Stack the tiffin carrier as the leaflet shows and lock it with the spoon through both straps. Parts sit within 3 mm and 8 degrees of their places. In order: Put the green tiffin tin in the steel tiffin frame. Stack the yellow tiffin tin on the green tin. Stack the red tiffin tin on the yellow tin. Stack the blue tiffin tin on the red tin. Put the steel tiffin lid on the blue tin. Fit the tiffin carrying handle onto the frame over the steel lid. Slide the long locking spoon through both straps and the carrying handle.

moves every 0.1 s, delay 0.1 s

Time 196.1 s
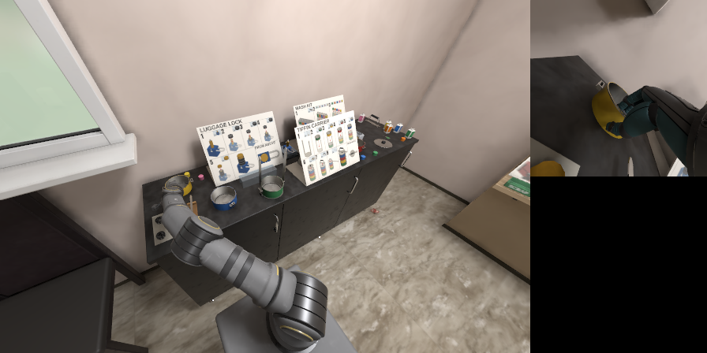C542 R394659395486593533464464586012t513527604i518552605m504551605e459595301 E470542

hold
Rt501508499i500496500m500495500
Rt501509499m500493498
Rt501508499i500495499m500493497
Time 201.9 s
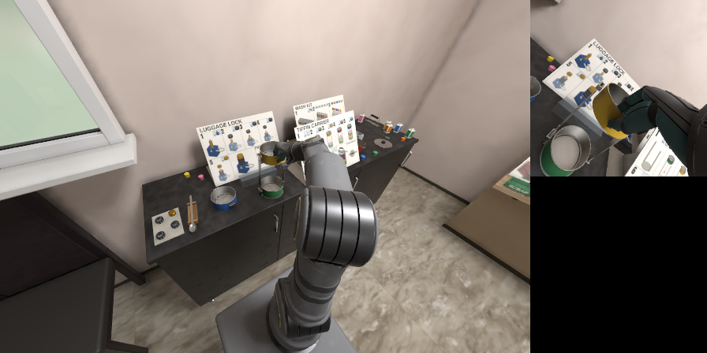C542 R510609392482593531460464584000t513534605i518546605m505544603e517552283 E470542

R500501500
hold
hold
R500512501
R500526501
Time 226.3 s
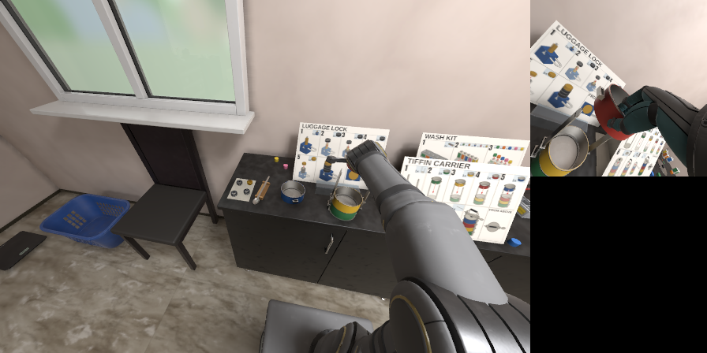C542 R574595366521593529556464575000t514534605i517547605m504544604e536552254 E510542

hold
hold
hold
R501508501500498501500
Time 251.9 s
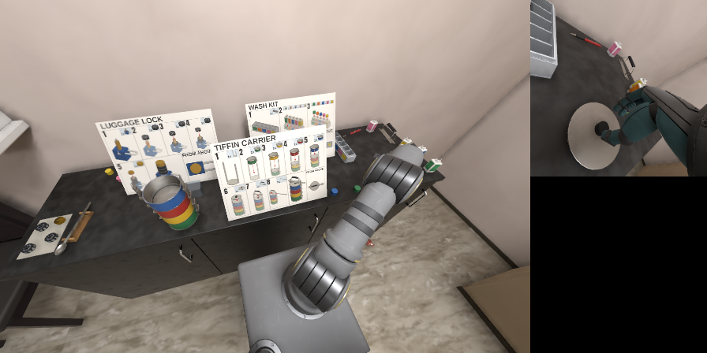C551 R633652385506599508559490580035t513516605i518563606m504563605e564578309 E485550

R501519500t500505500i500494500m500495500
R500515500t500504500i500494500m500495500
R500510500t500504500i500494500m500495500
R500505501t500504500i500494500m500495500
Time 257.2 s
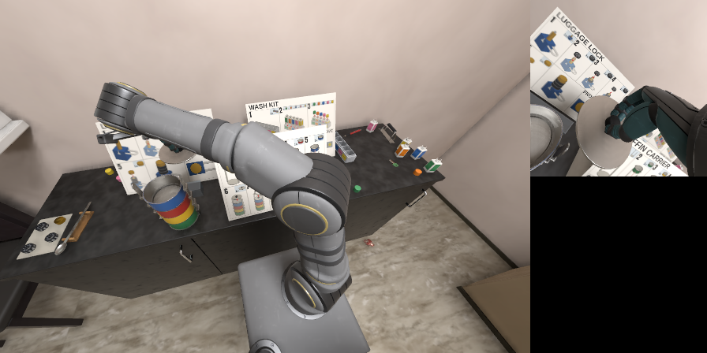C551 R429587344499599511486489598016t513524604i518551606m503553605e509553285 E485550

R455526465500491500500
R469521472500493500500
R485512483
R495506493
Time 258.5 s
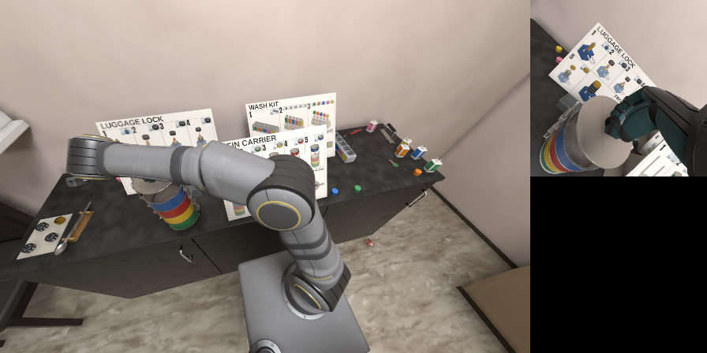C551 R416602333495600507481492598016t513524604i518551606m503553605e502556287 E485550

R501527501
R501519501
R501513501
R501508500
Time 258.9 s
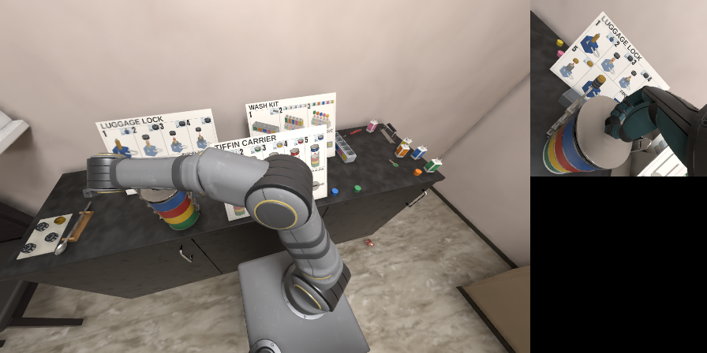C551 R416611333495600507482492598016t513524604i518551606m503553605e502556287 E485550

hold
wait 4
R502499501
hold
hold
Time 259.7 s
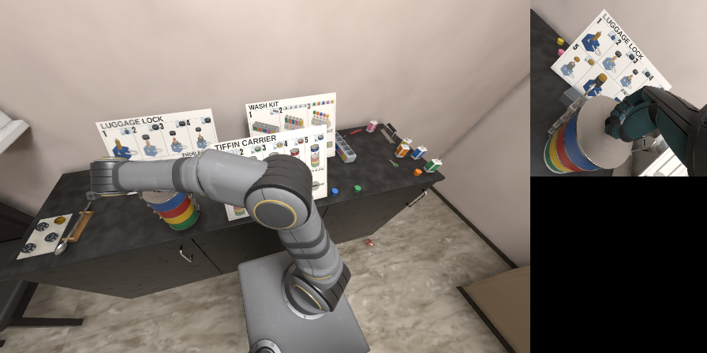C551 R416612333495600507482492598016t513524604i518551606m503553605e502556287 E485550

hold
Rt501515496i500489496m500496499
R501498501t500505499i500496499m500499500
Rt500499500i500501500m500501500
Rt500499500i499502500m500501500
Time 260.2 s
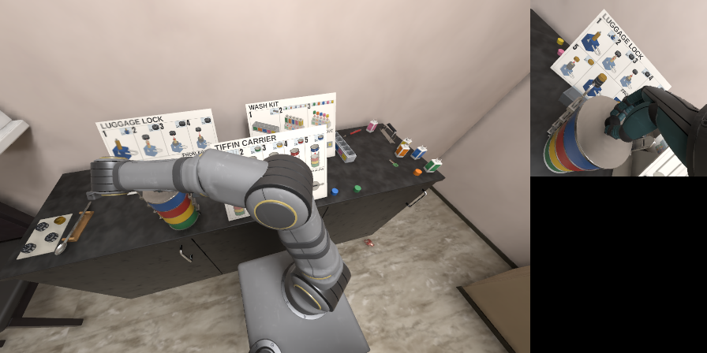C551 R416611333495600507482492598018t512522605i518552606m503554605e502556287 E485550

Rt500499500i499502500m500502500
Rt500498500i500502500m500502500
Rt500495500i500507500m500506500
Rt501490500i500512500m500511500
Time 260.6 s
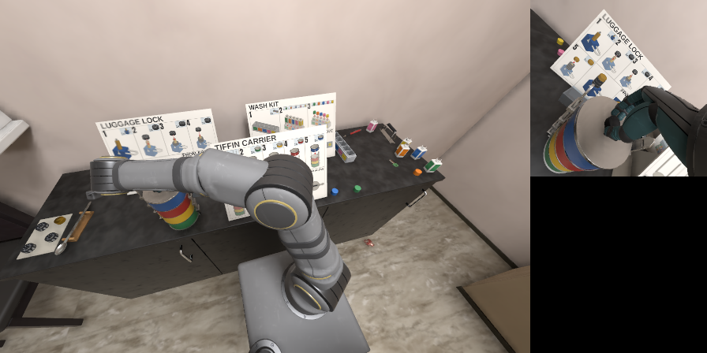C551 R416611333495600507482492598024t512520605i518556606m503557605e502556287 E485550

R501494501t501497500i500505500m500504500
R502483501t500497500i500504499m500503500
R502469501t500500499
R502456501
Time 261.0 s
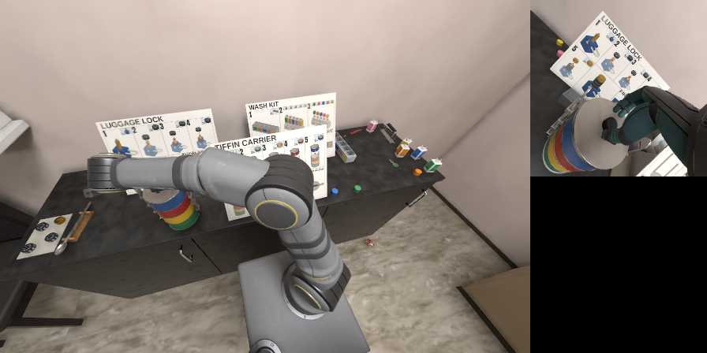C551 R416607333495600507482492598036t513515605i518563605m503563606e503556287 E485550

R501454501
R501459500
R501472500
R501485500t500500501
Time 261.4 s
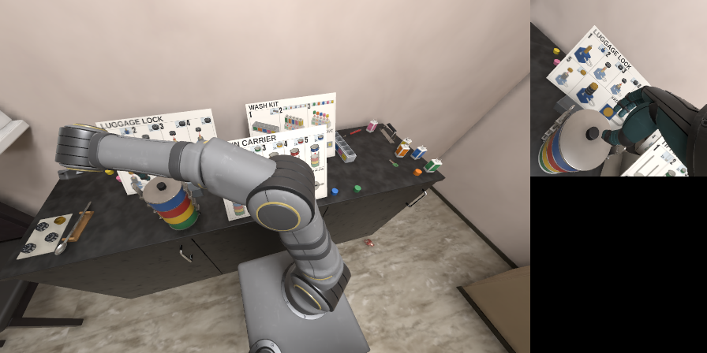C551 R416592333495600507482492598036t513515604i518564605m503563606e502556286 E485550

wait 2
R501499501
hold
B500498500
B500492500
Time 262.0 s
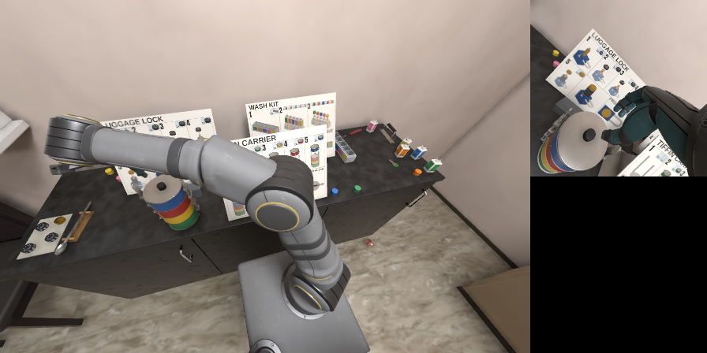C551 R416591333495600507482492598036t513515605i518564605m503563606e502556286 E485550

B501483500
B501474500
B501465500
B501456500
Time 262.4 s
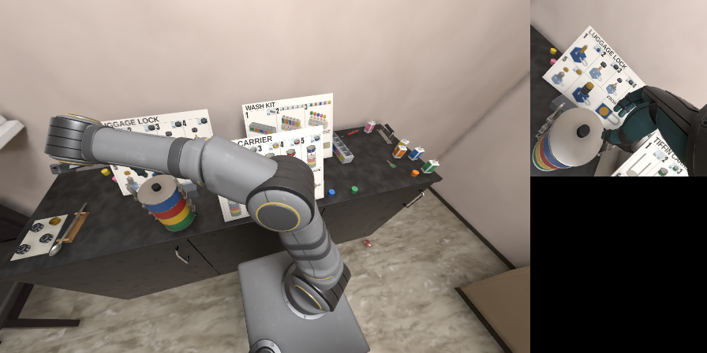C551 R416591333495600507482492598036t513515605i518564605m503563606e505556287 E485550

B502448500
B502441500
B502436500
B502431500
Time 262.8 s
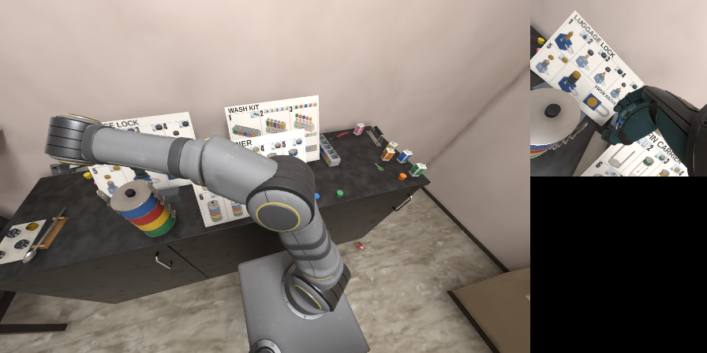C551 R416591333495600507482492598036t513515605i518564605m503563606e506556287 E485550

B503427500
B503424500
B503423500
B502424500
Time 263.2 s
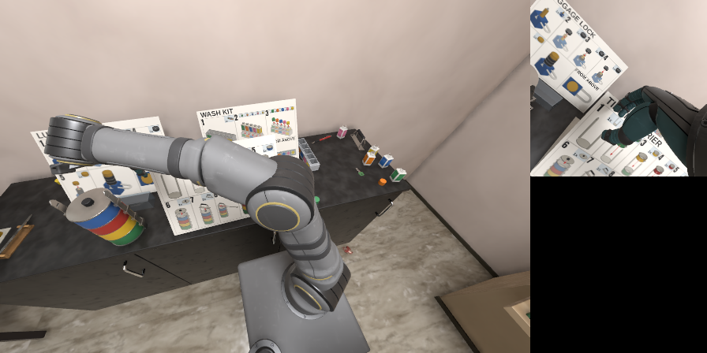C551 R416591333495600507482492598036t513515605i518564605m503563606e506556287 E485550

B502425500
B502427499
B503430499
B502434500
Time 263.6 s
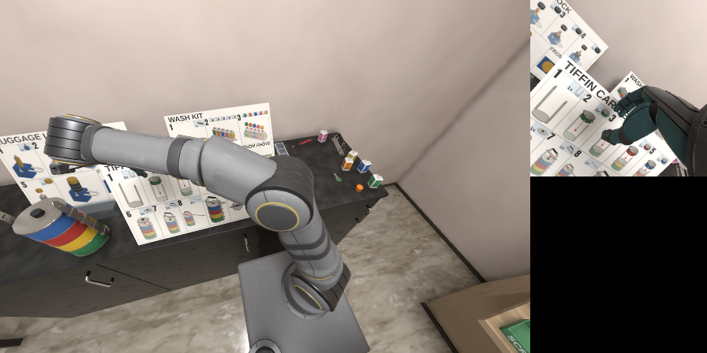C551 R416591333495600507482492598036t513515605i518564605m503563606e505556287 E485550

B502440500
B502447500
B502455500
B501463500
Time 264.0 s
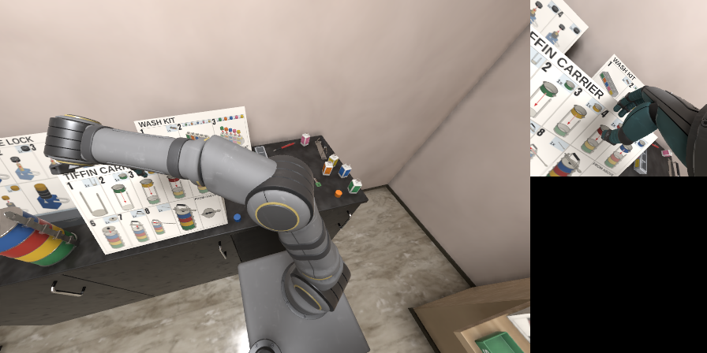C551 R416591333495600507482492598036t513515605i518564605m503563606e504556287 E485550

B500471500
B500480500
B501490500
hold
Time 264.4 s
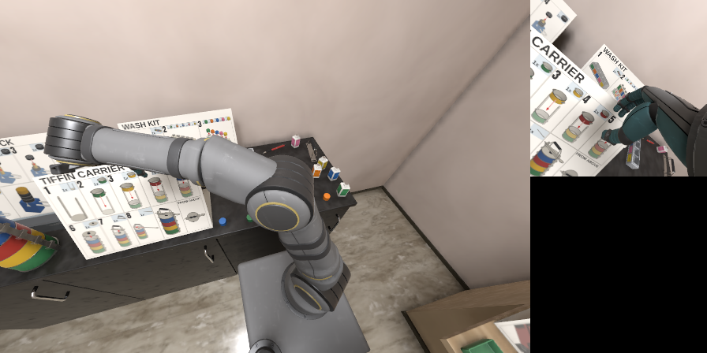C551 R416591333495600507482492598036t513515605i518564605m503563606e502556286 E485550

hold
hold
hold
hold
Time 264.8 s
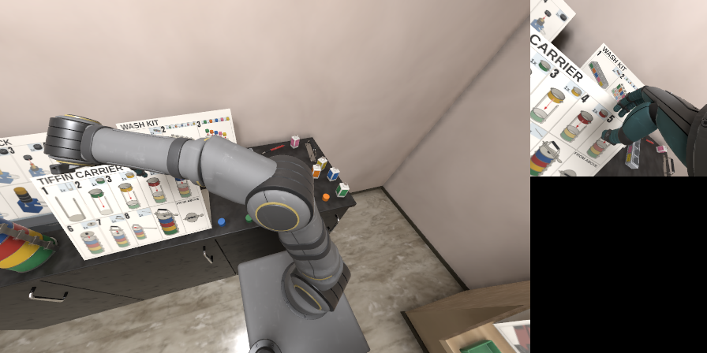C551 R416591333495600507482492598036t513515605i518564605m503563606e502556286 E485550

hold
E504498
E524487
E555470
E585453
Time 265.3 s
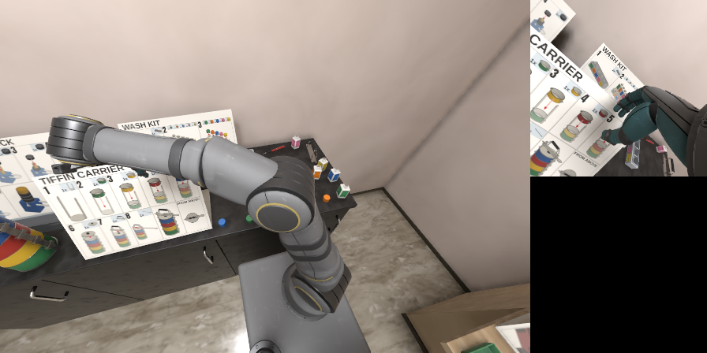C549 R420591336495600507486492599036t513515605i518564605m503563606e504556286 E487549

E600444
E591449
E563465
hold
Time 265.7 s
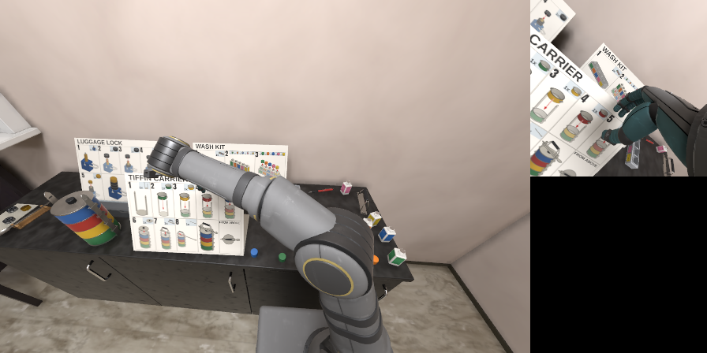C538 R463595354498600509522492597036t513515605i518564605m503563606e523560277 E508537

hold
hold
hold
hold
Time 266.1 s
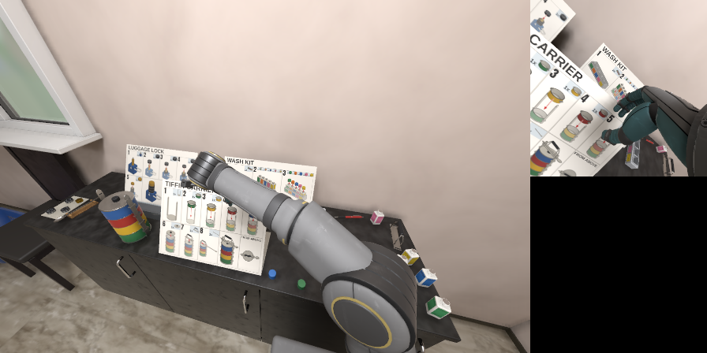C535 R473596356499600509530492595036t513515605i518564605m503563606e527561275 E513535

hold
R517498497501505500500
R535498494502511501500
R557499493503517501500
R571502495504521501500
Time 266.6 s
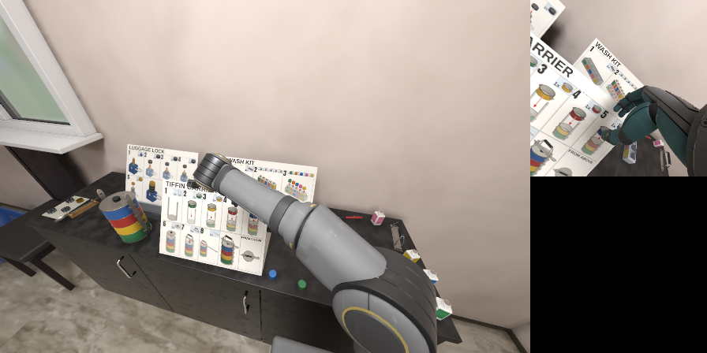C535 R482596355499599511539490591036t513515605i518564605m503563606e531558269 E513535

R579505499504522501500
R582507502504522501500
R583508504504522501500
R582510506504521500500
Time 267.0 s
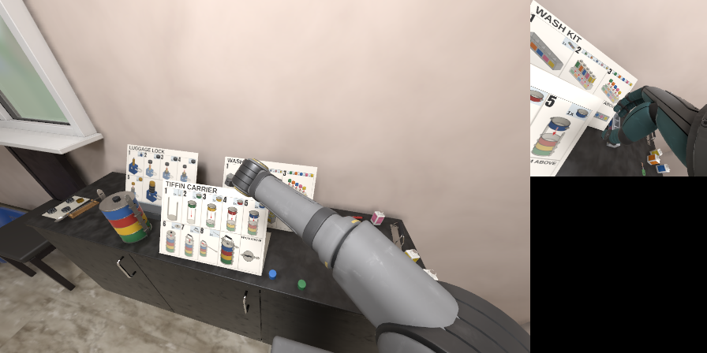C535 R509598355501599516562487577036t513515605i518564605m503563606e536555258 E513535

R581511507504521500500
R581512508503521500500
R581513508504521501500
R581514509504520501500
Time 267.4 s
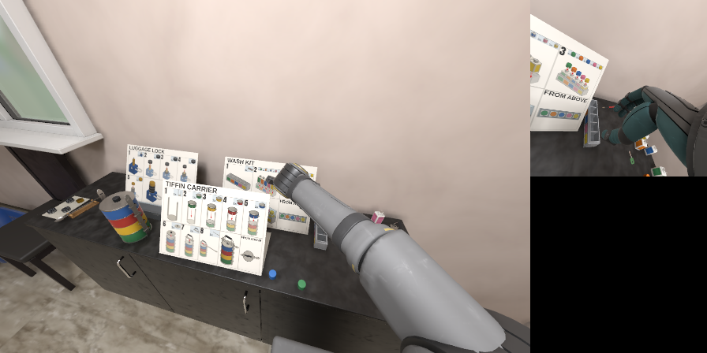C535 R538602357505598520579484559036t513515605i518564605m503563606e539555255 E513535

R580515509504520500500
R579516510504520500500
R579517510504521500500
R579518511504520501500
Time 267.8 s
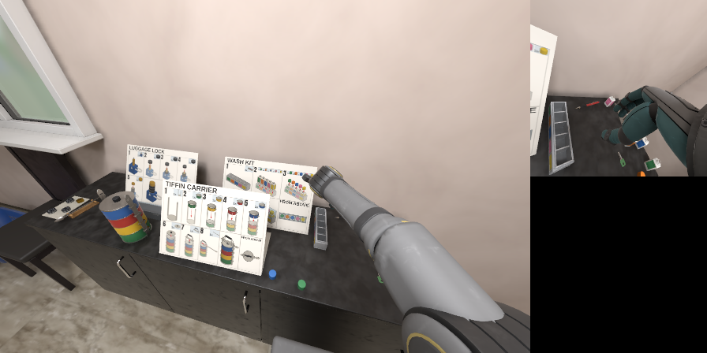C535 R565608360509597523591483537036t513515605i518564605m503563606e541555259 E513535

R579518511504520501500
R579519511504520501500
R578521511504521500500
R578523511504521500500
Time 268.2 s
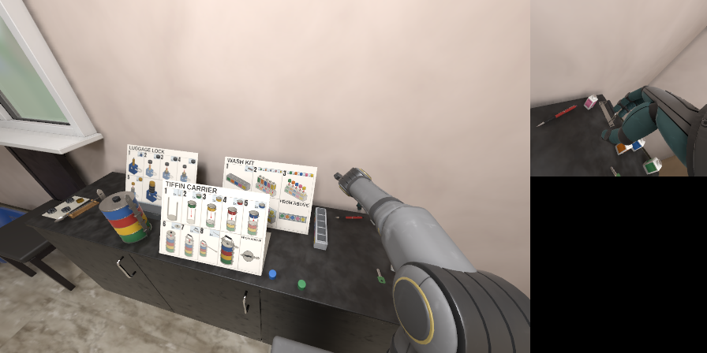C535 R593614363514596524598483513036t513515605i518564605m503563606e546558271 E513535

R577525512505521500500
R576526512505522500500
R574530512505522500500
R571534512505523501500
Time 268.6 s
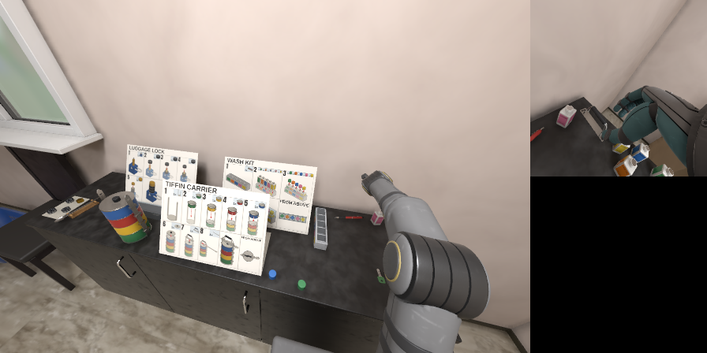C535 R620624367520595524598483486036t513515605i518564605m503563606e554567286 E513535

R564542511505523501500
R554547510505522501500
R534547507504516500500
R516540503
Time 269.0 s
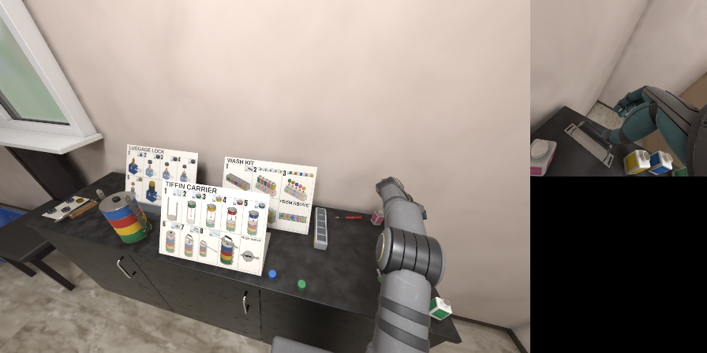C535 R639639369525594524591486461036t513515605i518564605m503563606e564585299 E513535

R504525500
hold
R499503500500500500500
hold
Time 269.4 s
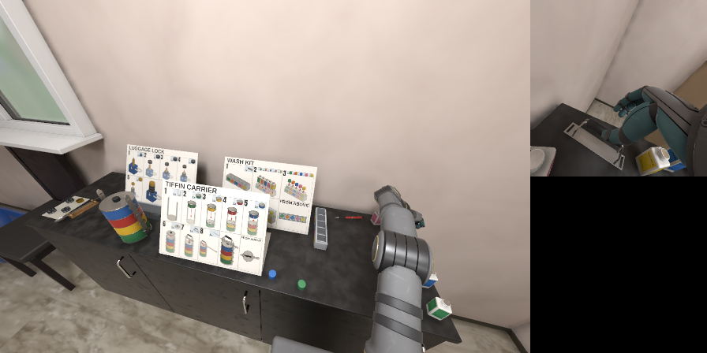C535 R641645369526594524590486458036t513515605i518564605m503563606e565588301 E513535

hold
hold
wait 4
R500506500t500506500i500495500m500494500
R500513501
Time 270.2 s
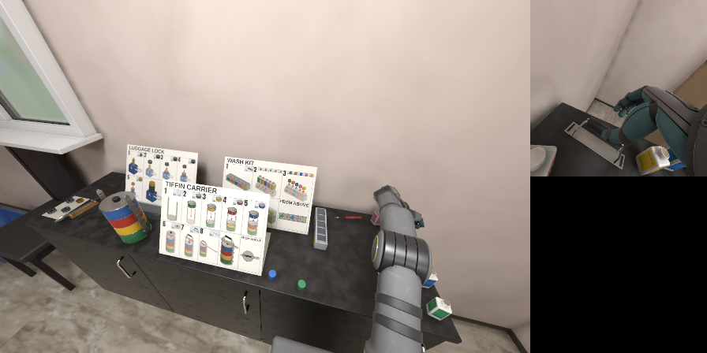C535 R640646370526594524590486458034t513516605i518563605m503562606e565588301 E513535

R501518501t500506500m500494500
R501518501t500506499i500495500m500494499
R501515500t500506499m500494499
R500512499t500505500i500495500m500495500
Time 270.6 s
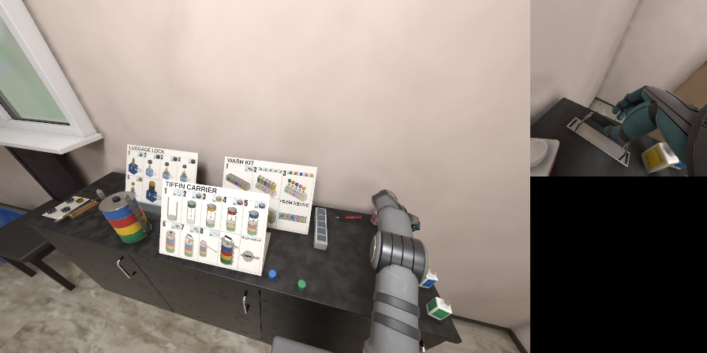C535 R641652370526594524590486458020t513523604i518557605m503554605e565591303 E513535

Ri500495500m500496500
R500504500t500503500i500495500m500496500
Rt500499500i500495500m500499500
Ri500495500
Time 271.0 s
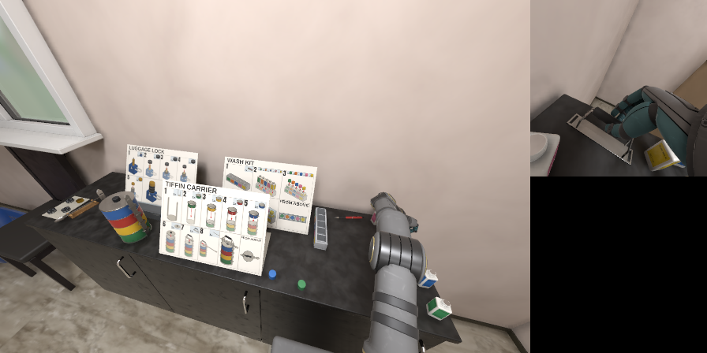C535 R641654370526594524590486458014t513525605i518551605m503551605e565591303 E513535

Rt500502500i500499500m500499500
Rt500509498i500497499m500497499
Rt501514496i500495497m500496498
Rt501516495i499492497m500495498
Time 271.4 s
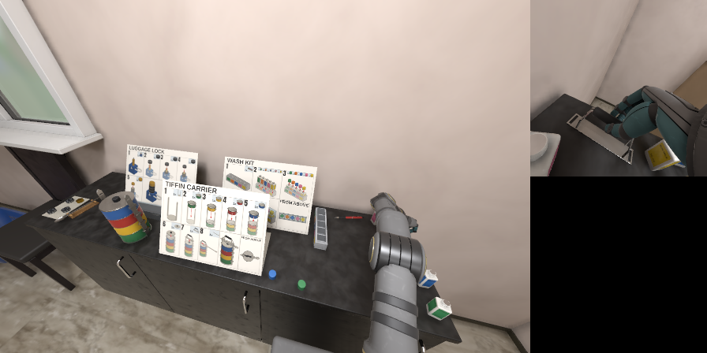C535 R641654370526594524590486458012t513526605i518550605m503550605e565591303 E513535

Rt501514495
Ri499491497
hold
R500497500t501513496m501494498
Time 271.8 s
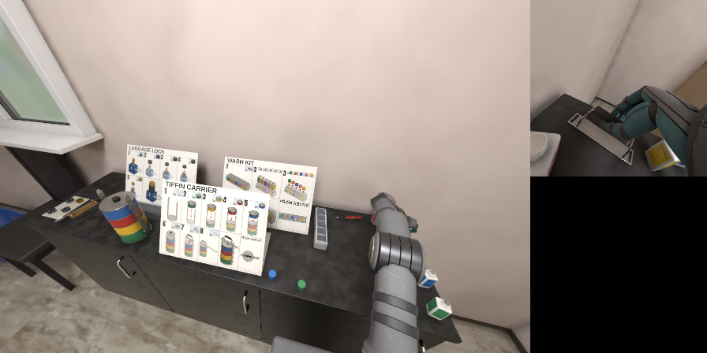C535 R641654370526594524590486458011t513527604i517551605m503550605e565591303 E513535

R500486500
R499472501500498500500
R495454505500492500500e499477487
R489442508500485500500e497468480
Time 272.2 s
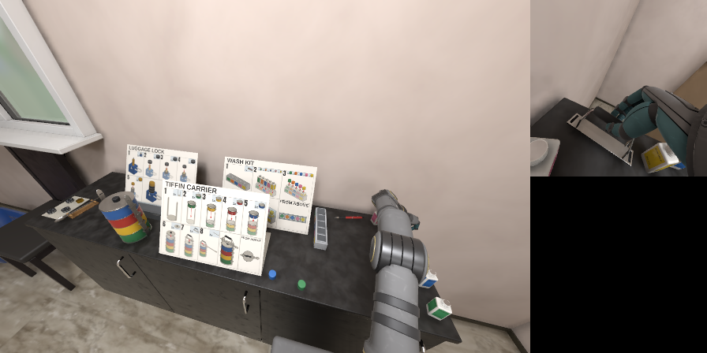C535 R640646370525594524591486461011t513527604i517550605m504550605e565588301 E513535

R482435507500477500500
R477434502500472500500
R473438496500468500500
R471444490500467500500
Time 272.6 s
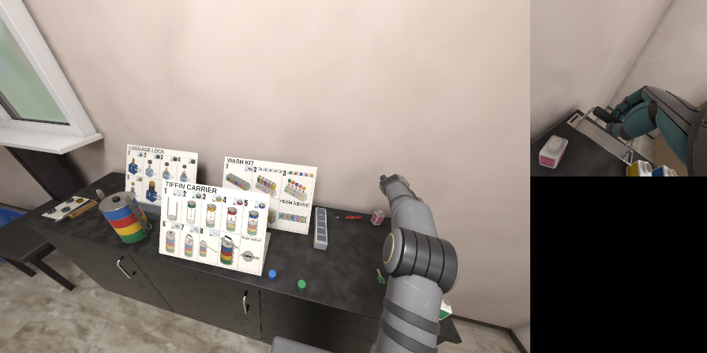C535 R633624372516594531599486490011t513527604i517550605m504550605e562573290 E513535

R470451485500467500500
R469455482500467500500
R468458479500467500500
R467461476500467500500
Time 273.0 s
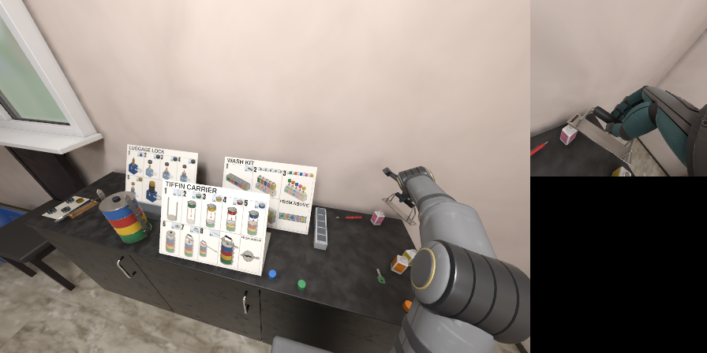C535 R621608367504594535594485529011t513527604i517550605m504550605e557561272 E513535

R466465473500467501500
R466467470499467501500
R465469467499467501500
R464471465499467501500
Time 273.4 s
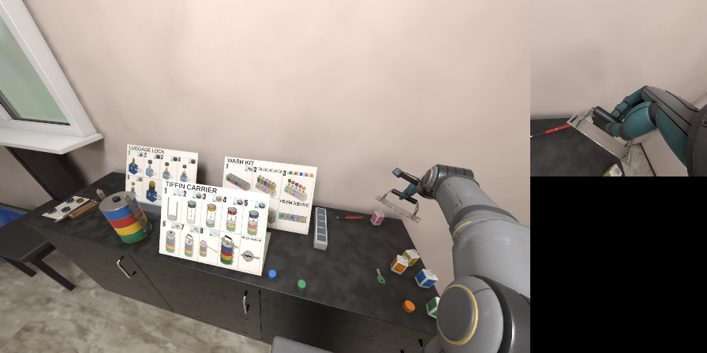C535 R609596357491594533576486563011t513527604i517550605m504550605e550556259 E513535

R461473461500466501500
R459475457500466502500
R458478452500467502500
R459481450500470502500
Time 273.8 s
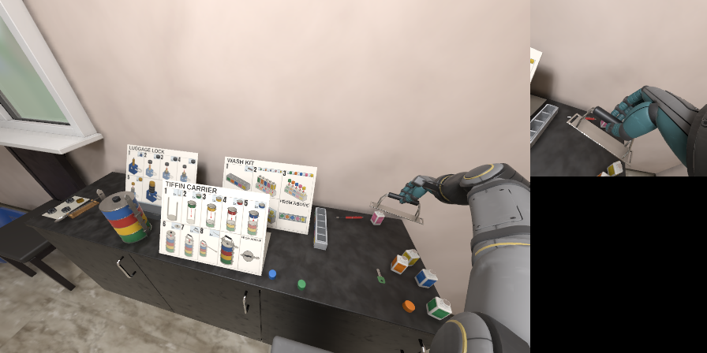C535 R594588342479594526546486588011t513527604i517550605m504550605e539554251 E513535

R465486456500476501500
R473491465500483501500
R485496480
R494499491499496502500
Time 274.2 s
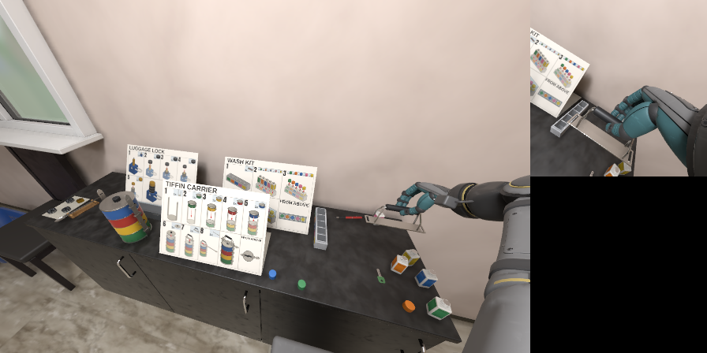C535 R583584329473594522525485596011t513527604i517550605m504550605e531555246 E513535

R500500498
hold
hold
hold
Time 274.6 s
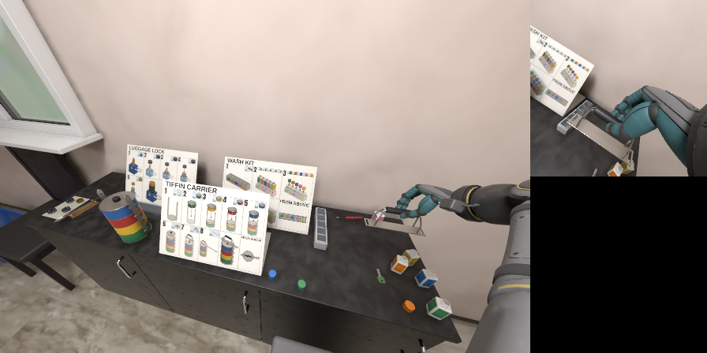C535 R583584328472594520524486596011t513527604i517550605m504550605e531555246 E513535

hold
R501500501
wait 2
R501500501 B500501500
B500505500
B500510500
B500516500
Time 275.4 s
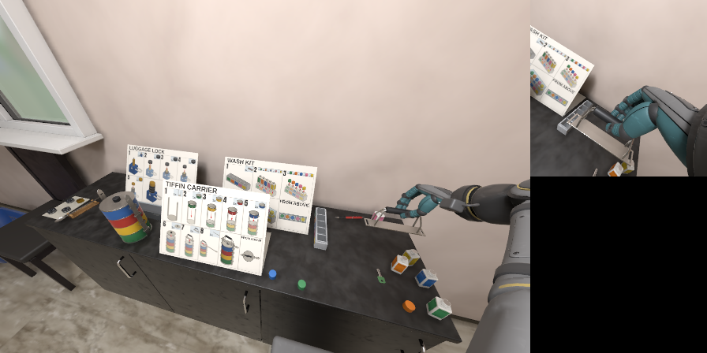C535 R583584329472594520524486596011t513527604i517550605m504550605e531555246 E513535

B500521500
B499526500
B499531500
B499537500
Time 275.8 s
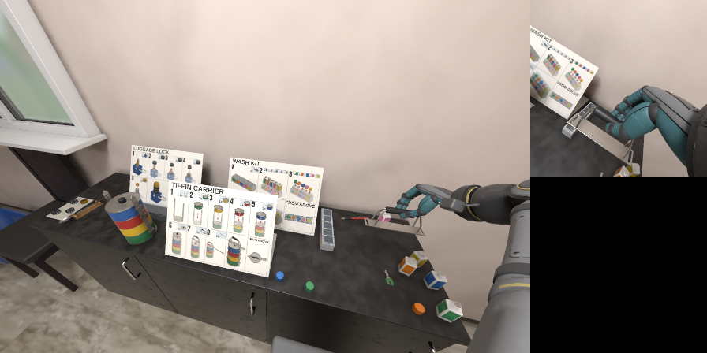C535 R583584329472594520524486596011t513527604i517550605m504550605e530555246 E513535

B499542501
B499546501
B499550500
B499555500
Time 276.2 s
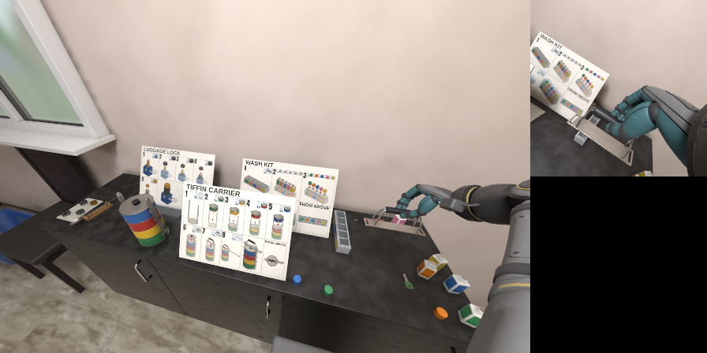C535 R583584329472594520524486596011t513527604i517550605m504550605e529555247 E513535

B499560500
B499563501
B499566500
B499569500
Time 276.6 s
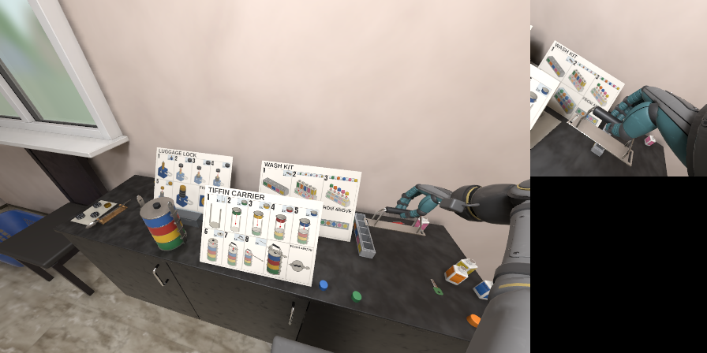C535 R583584329472594520524486596011t513527604i517550605m504550605e528555247 E513535

B499572500
B498575501
B498577501
B498579501
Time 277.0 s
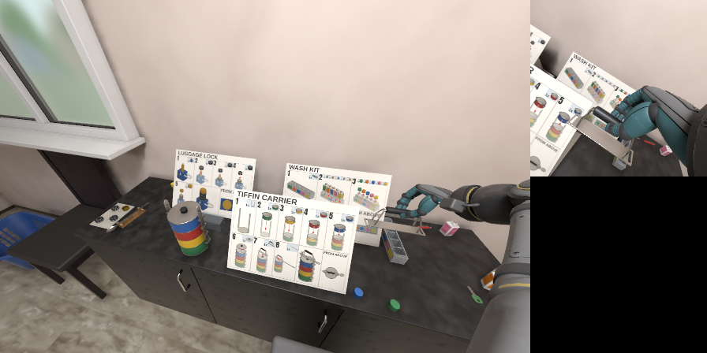C535 R583584328472594520524486596011t513527604i517550605m504550605e528555247 E513535

B499580500
B499581500
B499581500
B498582501
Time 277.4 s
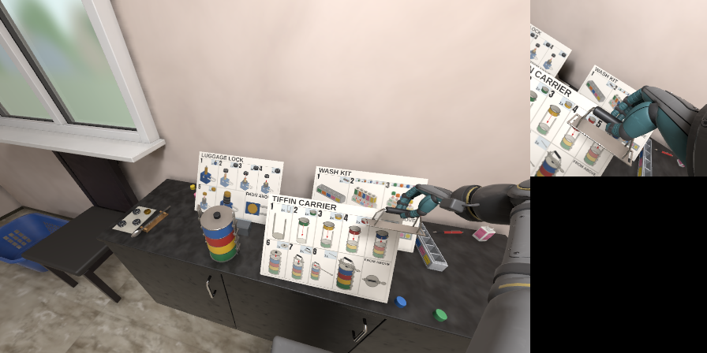C535 R583584329472594520524486596011t513527604i517550605m504550605e528555247 E513535

B498582501
B498582501
B499580500
B499579500
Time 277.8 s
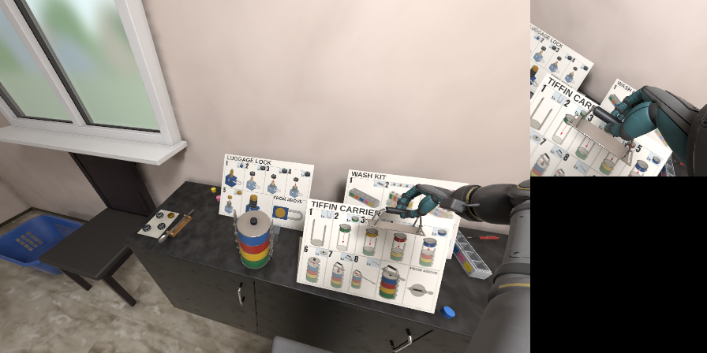C535 R583584329472594520524486596011t513527604i517550605m504550605e528555247 E513535

B499577500
B498576501
B498573501
B499571500
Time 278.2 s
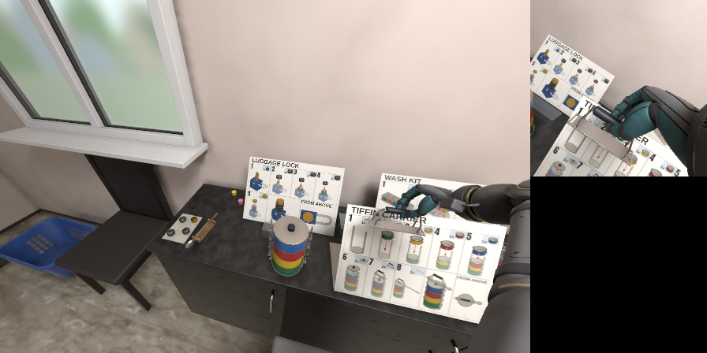C535 R583584328472594520524486596011t513527604i517550605m504550605e528555247 E513535

B499568500
B499564500
B499560501
B499557500
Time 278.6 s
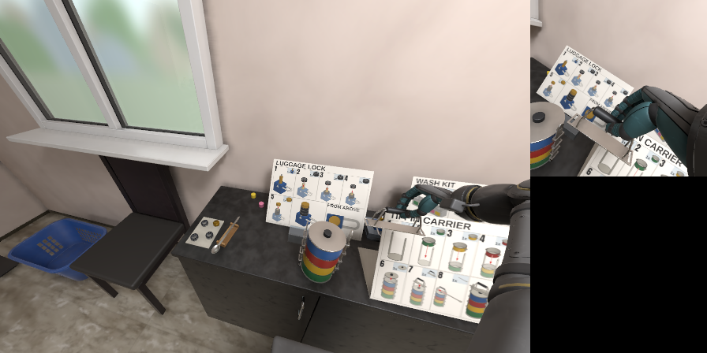C535 R583584328472594520524486596011t513527604i517550605m504550605e529555247 E513535

B499553500
B499548500
B499543501
B499539500
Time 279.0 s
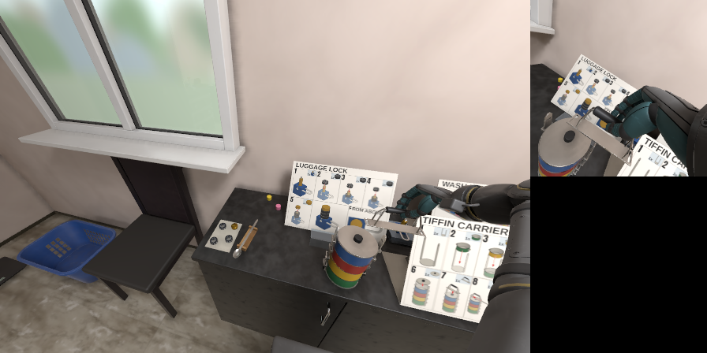C535 R583584328472594520524486596011t513527604i517550605m504550605e530555246 E513535

B499534500
B500529500
B500523501
Rt500513496m500494497 B500518500
